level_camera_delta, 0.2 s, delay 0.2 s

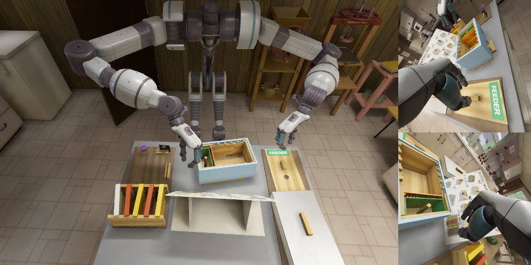R -49 766 546, -15 94 -31, 78 -7 -62, 25, tips 21 35 154, 30 81 155, 6 81 154. L 428 804 674, 14 97 -22, 88 -2 48, 31, tips 21 -32 153, 30 -84 155, 6 -84 154. Base. Camera 954, 0 73 68, 100 0 0

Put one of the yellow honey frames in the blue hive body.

R449505454504468502499t500500500i500500500m500500501 L500499500500500500499t500500500i500500500m500500500
